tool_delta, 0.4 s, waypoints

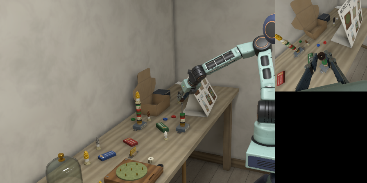R 232 669 1860, -25 71 65, 93 0 36, 31. Base. Camera 891, -2 31 95, 100 7 0

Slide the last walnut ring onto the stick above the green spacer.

R491499507500500500488
